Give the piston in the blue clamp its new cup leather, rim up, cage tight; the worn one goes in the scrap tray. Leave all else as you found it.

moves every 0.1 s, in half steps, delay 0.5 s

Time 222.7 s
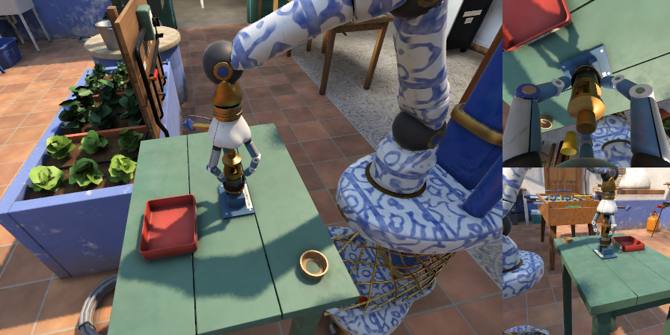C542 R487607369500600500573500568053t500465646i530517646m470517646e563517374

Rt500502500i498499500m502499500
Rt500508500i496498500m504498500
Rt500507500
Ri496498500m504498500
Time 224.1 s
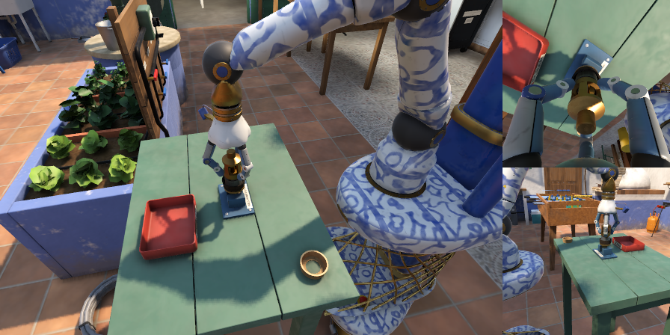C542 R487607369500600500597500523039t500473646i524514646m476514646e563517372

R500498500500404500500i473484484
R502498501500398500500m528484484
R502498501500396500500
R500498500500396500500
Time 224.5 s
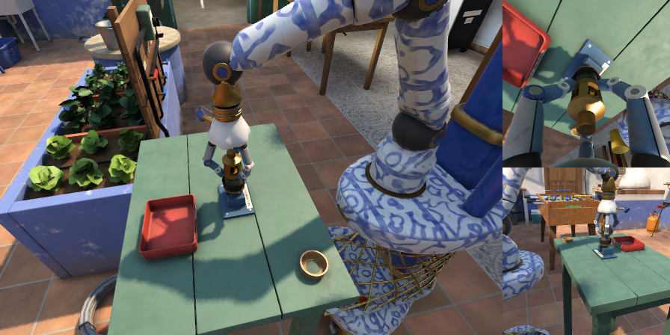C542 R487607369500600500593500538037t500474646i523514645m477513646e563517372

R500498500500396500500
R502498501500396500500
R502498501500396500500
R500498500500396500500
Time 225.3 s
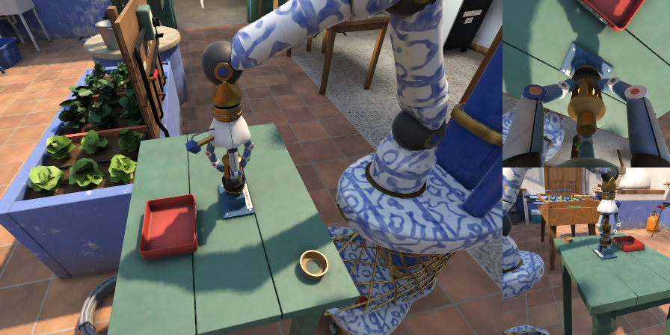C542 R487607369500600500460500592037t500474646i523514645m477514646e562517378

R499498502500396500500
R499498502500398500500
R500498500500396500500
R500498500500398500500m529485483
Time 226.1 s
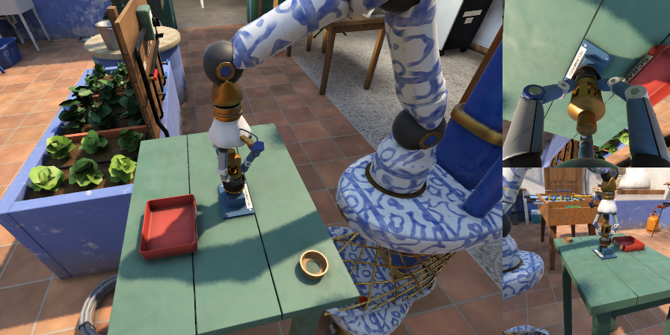C542 R487607369500600500408500461037t500474646i523514645m477514646e562517384

R500498500499398502500
R500498500499398502500
R500498500500396500500
R500498500502396501500
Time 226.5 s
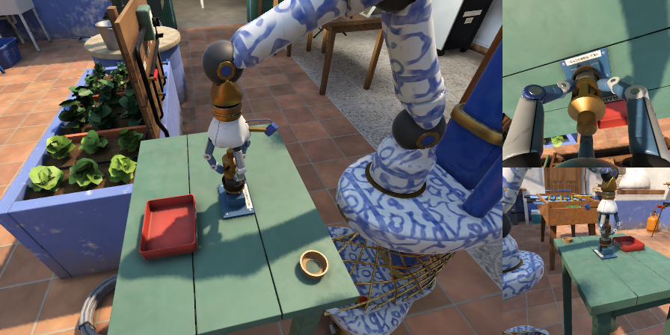C542 R487607369500600500462500408037t500474646i523513645m477514646e561517386

R501498498502398501500
R501498498500396500500
R500498500500398500500
R500498500499410502500
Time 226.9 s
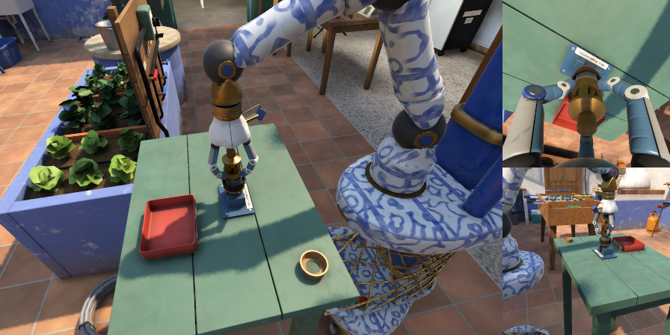C542 R487607369500600500537500407037t500474646i523514645m477514646e560517389

R500496500499428502500
R500492500500458500500
R502490501i471485484
hold
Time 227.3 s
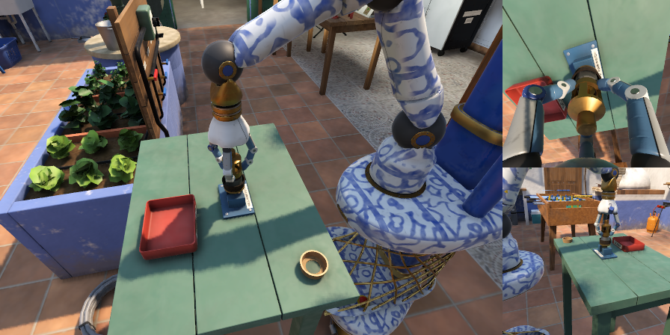C542 R487607369500600500591500459037t500474646i523513645m477514646e560518392

R500496500
hold
hold
R500480500
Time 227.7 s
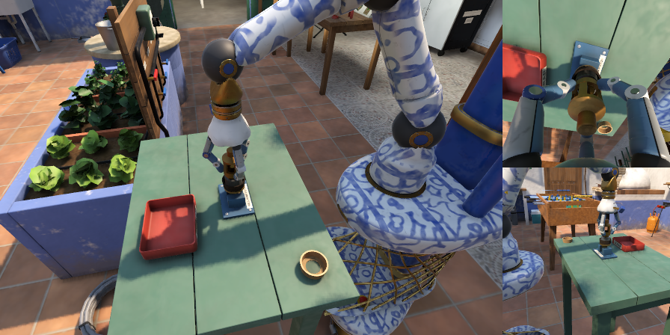C542 R487606369500600500600500493037t500474646i523513645m477514646e560518394

R502462501
R507448508
R511446519500502500500t500522490i472485484m528484484
R519470536500504500500
R528506551
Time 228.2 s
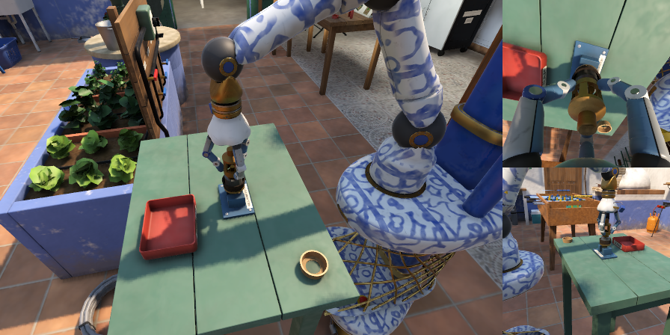C542 R487605369500600500600500492037t500474646i523514646m477514646e560518394

R534542563500504500500
R536564567500506500500
R535576565501506498500
R533582560501506498500
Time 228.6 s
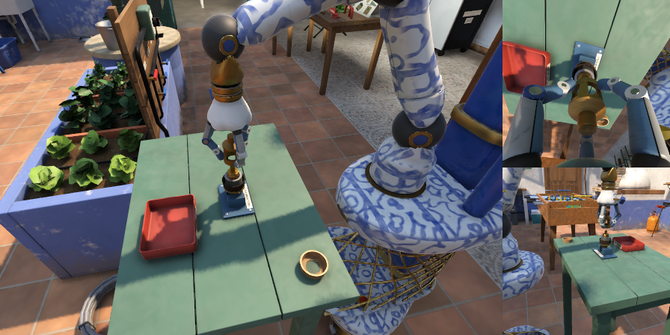C542 R488596371500600500600500492037t500474646i523514646m477514646e564516394

R531586554500506500500e491506526
R526582547
R518568532502504501500
R510554516
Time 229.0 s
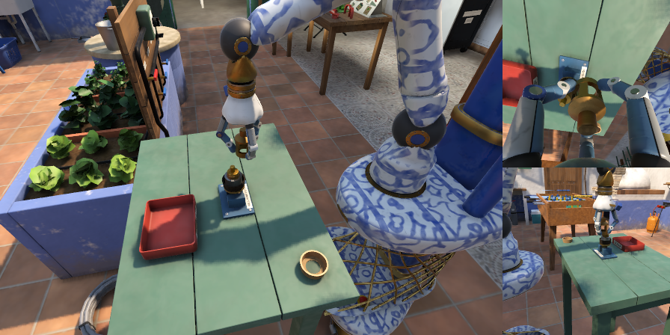C542 R495604383500600500599500488037t500474646i523514646m477514646e570514396

R505538507
R502522501
hold
R500502500t500521490i472487485m527485485
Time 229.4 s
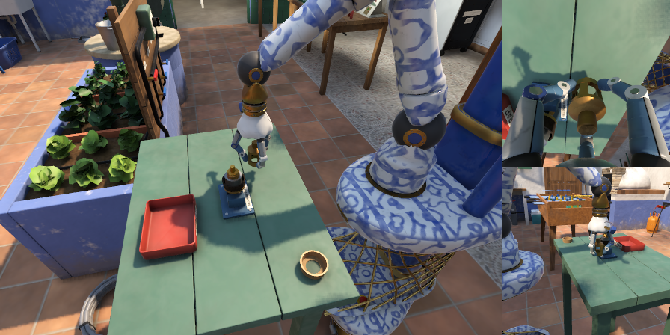C542 R501622395500600499599500485037t500474646i523514646m477514646e569515401

hold
hold
Rt500511496i485493494m515492494
Rt500500501i500499500m501500500
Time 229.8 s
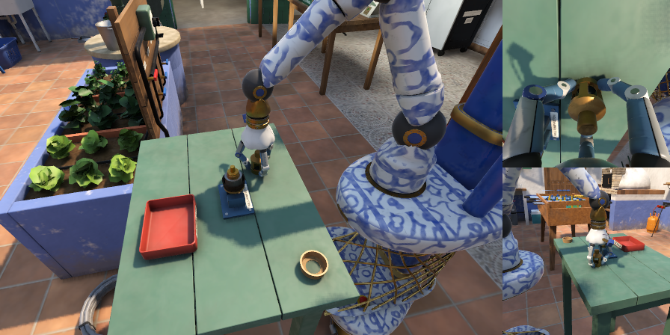C542 R503631397500600500599500483037t500474646i523514645m477514646e565517403

R500500500t500499500i501500500m499500500
R500496500t500499500i501501500m499501500
R500486500t500498499i501501500m499501500
R500470500t500498500i501501500m498501500
R500448497t500493500i506504500m493503500
R497430495t500493500
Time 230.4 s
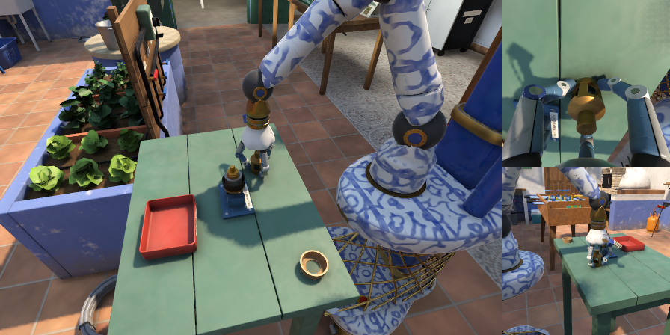C542 R503631397500600500599500484039t500473646i524514646m476515646e565517403

R491418482t500494500i505503500
R482414468
R472424449
R463440431
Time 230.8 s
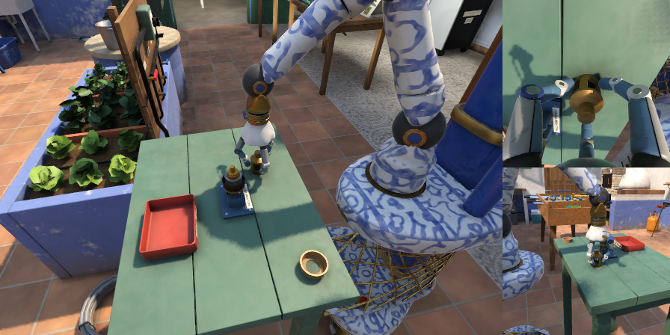C542 R503625397500600500599501483046t500469646i527516646m473517646e569515401

R456462421
R453480415498500499500
R458502425
R467520440
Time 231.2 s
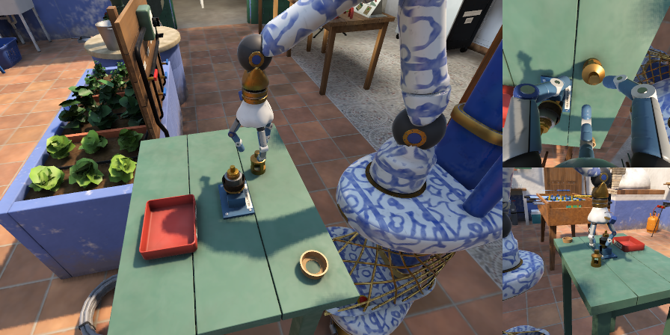C542 R499608391499600501599501483057t500464646i532519646m468519646e573512397

R482532462
R491536485
R498532496
R500526500
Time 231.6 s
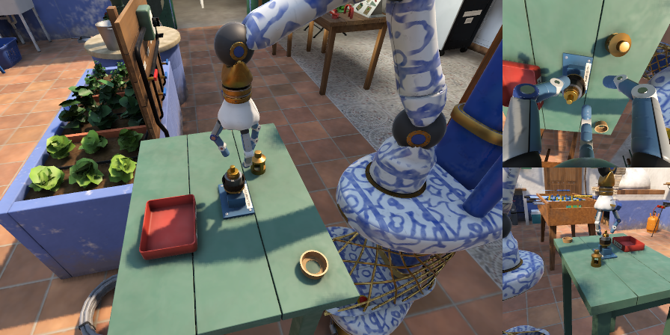C542 R490603374500600501599500483058t500464646i532519646m468519646e564516395

R500514500
hold
hold
Rt500502500i499499500m502499500
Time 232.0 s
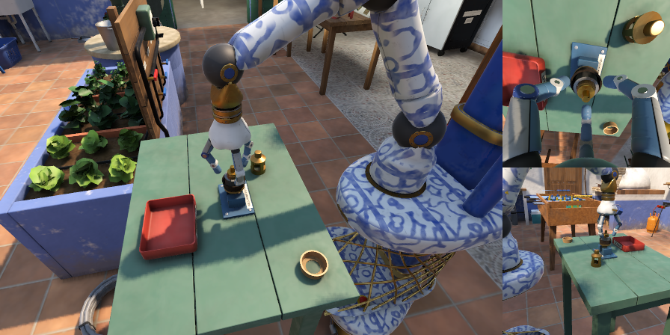C542 R487610369500600500599500483058t500464646i532519646m468519646e558519395

Rt500507500i494496500m506496500
Rt500511500i491494500m510494500
Rt500511500i491494500m510494500
Rt500501500i498499500m502499500
Rt500505498i493496497m507496497
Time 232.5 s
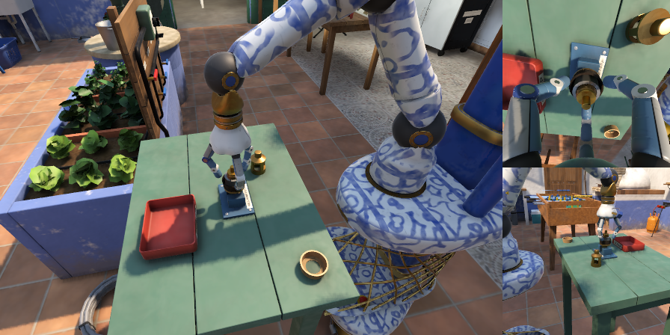C542 R487612369500600500599500483057t500464646i532519646m468519646e558519395

Rt500511495i485492493m514491493
Rt500515494i481489491m519489491
R500496500
R500484500i483490492
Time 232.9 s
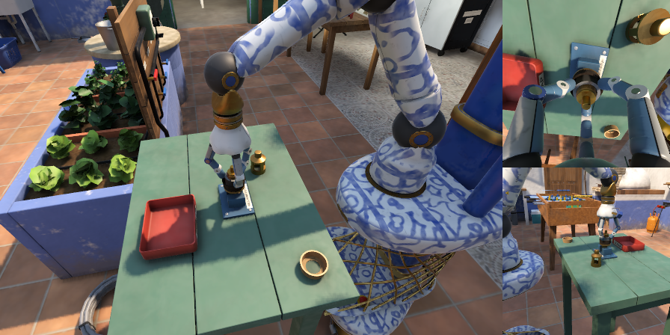C542 R487612369500600500599500483039t500473647i525514647m476514647e558519395

R500470500m517491492
R502458501
R500450500
R500444500
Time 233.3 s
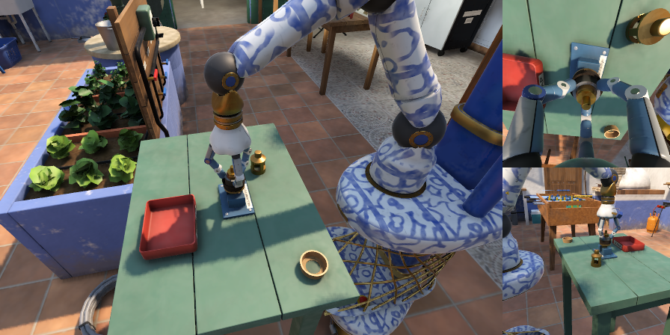C542 R487612369500600500599500483036t500474645i523513645m477513646e558519395

R499442502
R495444509500502500500
R491456518500506500500
R482488535500510500500
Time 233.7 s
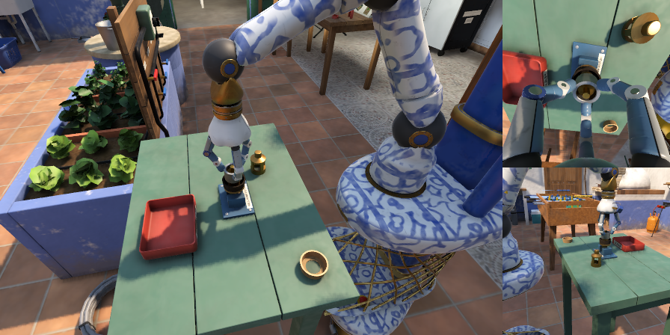C542 R487605369500600500599500483036t500474645i523513645m477513645e560518394

R473522550500512497500
R464548564498518499500
R463566568500522500500i484489492
R466574565502522501500
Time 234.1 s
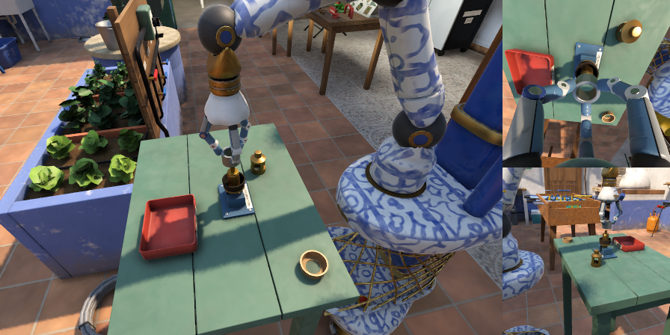C542 R486592371499600500598501481036t500474645i523513645m477513645e563516394

R467580560502522501500
R470582556502520501500
R474580548502518501500
R482566532499514502500
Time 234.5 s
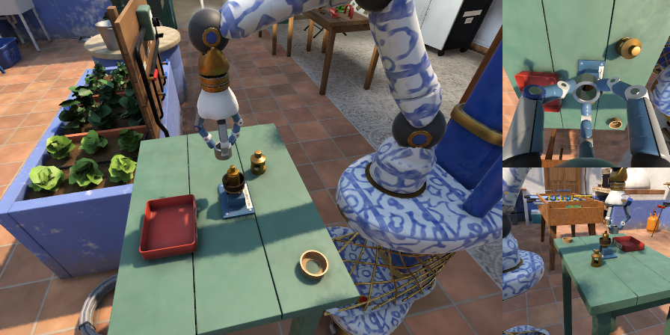C542 R480599381500600499596499471036t500474645i523513645m477513645e558519397

R492550517499508502500
R498534506502504501500
R499524502
R500512500
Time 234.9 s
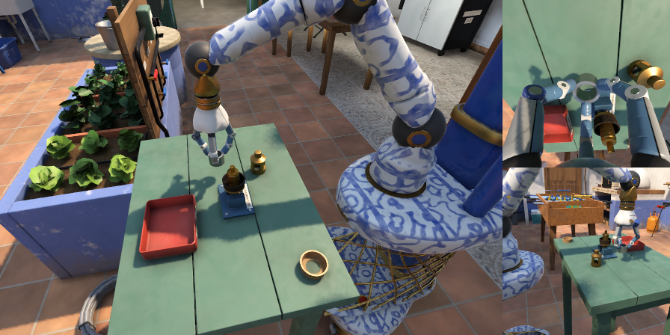C542 R472618395501600500589499455036t500474646i523513645m477513645e548528404

hold
hold
Rt500507498i491494497m509495497
Rt500499500i499500500m501500500
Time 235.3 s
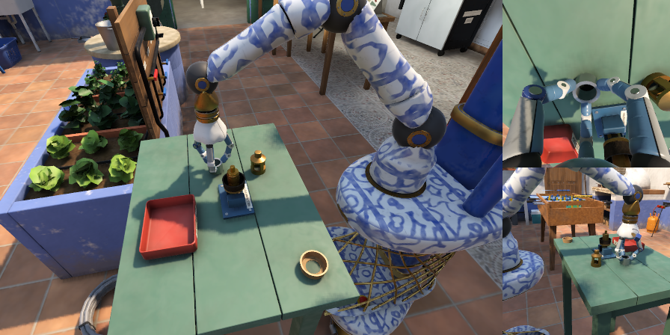C542 R471627397500600500588500452036t500474646i523513645m478513645e545530405

R500500500i501500500m499500500
R500496500t500499500i501501500m499501500
R501482498t500498500i502501500m498501500
R501464498500498500500t500497500i502501500m498501500
R506442492500496500500t500491500i508505500m492505500
R511424483500494500500t500486501i511507501m488507501
R519412467500490500500i510506501
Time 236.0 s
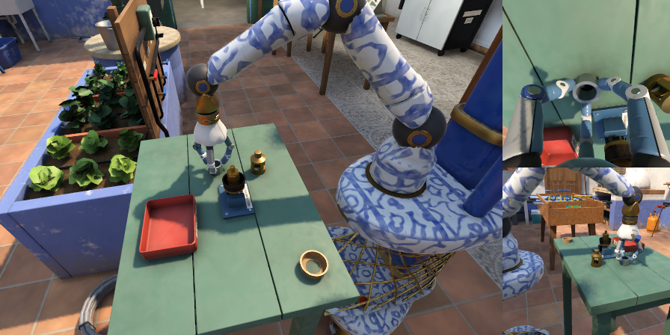C542 R471627397500600500588500452040t500472646i525514646m476514646e544531405

R527412450498488499500
R537424432498488499500i503502500m497502500
R543442422501488498500
R544470420501490498500
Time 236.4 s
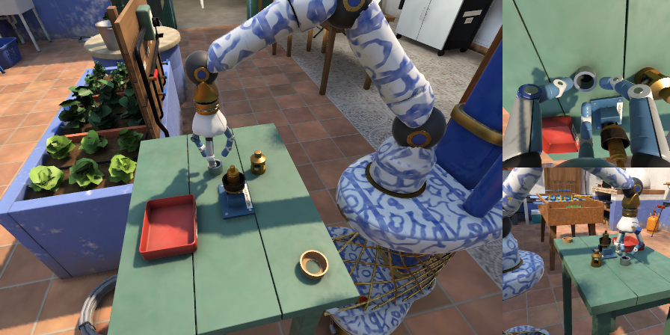C542 R472615395499600500589501454055t500464646i531518646m470518646e549527403

R542502426498490499500
R531540446498490499500
R520566462500492497500
R509566482
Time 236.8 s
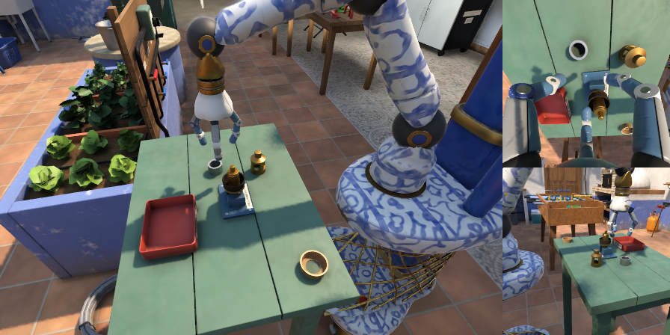C542 R480599382499600500592501462070t500457647i537521647m463522647e558519397

R502556494
R500542500499500502500
R500530500
R502514501
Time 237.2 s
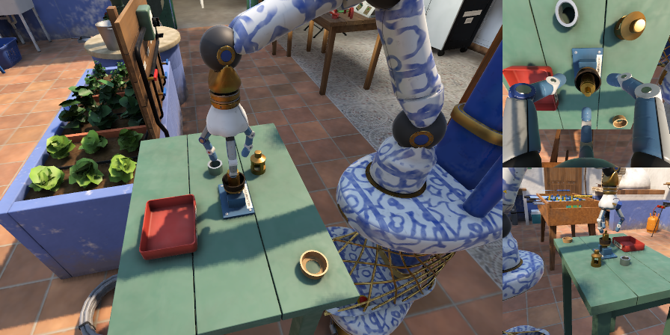C542 R487606370500600500595500468070t500457647i537522647m463522647e560518394

hold
hold
hold
Rt500506500i495497500m505497500
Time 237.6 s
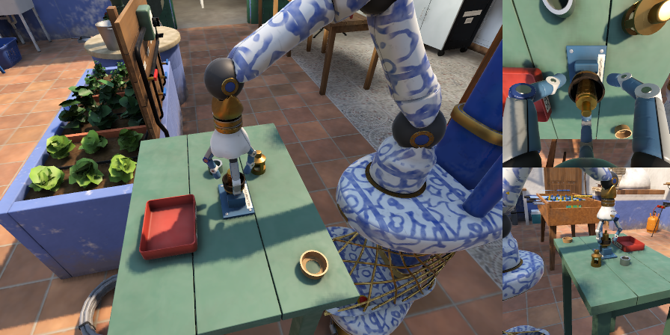C542 R487616369500600500595500469070t500457647i537522647m463522647e557520394

Rt500511500i490494500m510494500
Rt500512500i490494500m510494500
Rt500502499i498499499m502498499
Rt500507498i492495497m509495497
Rt500513496i484491494m516490494
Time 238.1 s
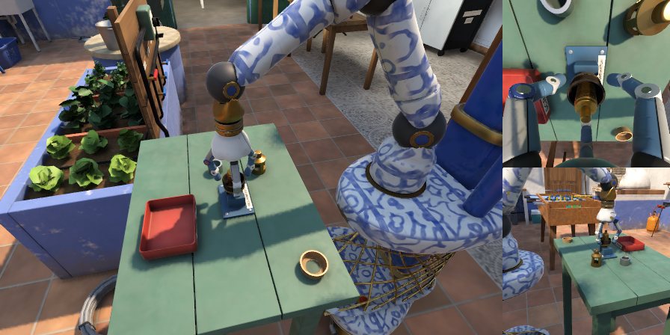C542 R487616369500600500595500469069t500458647i537521647m463522647e557520394

Rt500517494i479488492m521488492
hold
R500492500i481489493
R500478500t500515495
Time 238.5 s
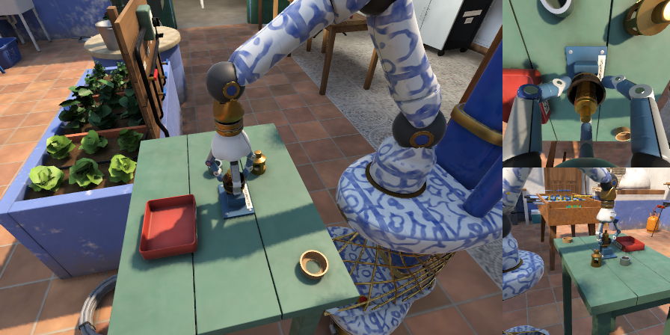C542 R487616369500600500595500469053t500466646i530517646m470518646e557520394

R500466500m520488492
R500458500
R500454500
R500450500
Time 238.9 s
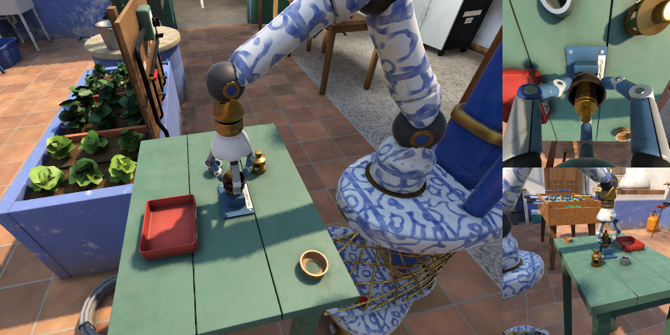C542 R487616369500600500595500469049t500468646i528517646m471517646e557520394

R497446500
R494444498500504500500
R482454488500508500500
R460476476500514497500
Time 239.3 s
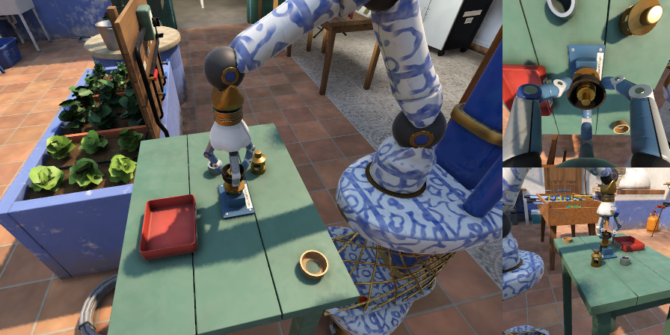C542 R487607369500600500595500469049t500468646i528516646m471517646e560518394

R440502467500520497500
R426524458500526500500
R424538454500530500500
R421548454500532500500
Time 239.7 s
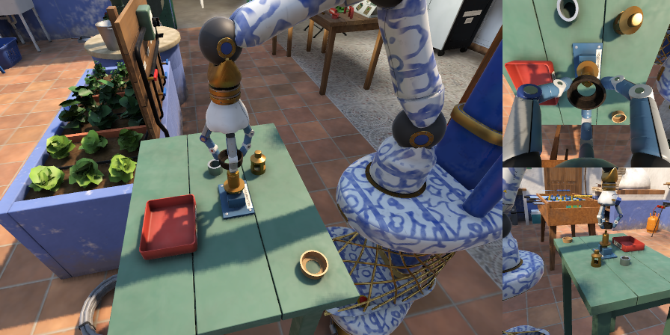C542 R485596368499600500594501466049t500468646i528516646m471517646e561517393

R421554454499534502500
R426556455500534503500
R430556459500530503500
R436556464500526503500
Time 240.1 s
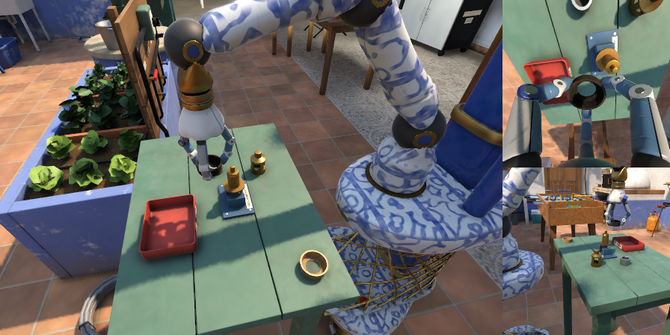C542 R473598360501600500588500452049t500468646i528516646m471517646e550524390

R452548474500520503500
R468536482499512502500
R485522490499506502500
hold
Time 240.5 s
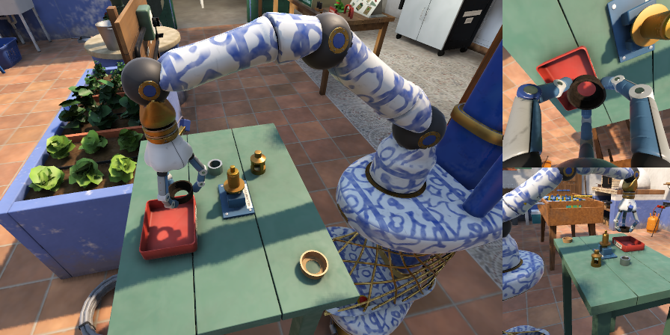C542 R455610350501600500572499430049t500468646i528516646m471517646e530545379

R498502499
hold
hold
R502492501500498500500
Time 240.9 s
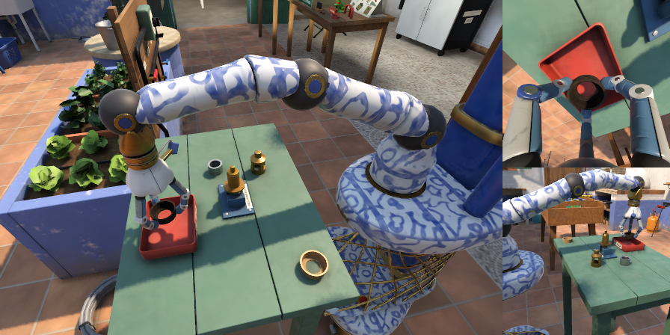C542 R447618345501600500564499423049t500468646i528516646m471517646e523558373

R503486503500492500500
R506490502500480500500
R509498502500470500500
R510502500500464500500
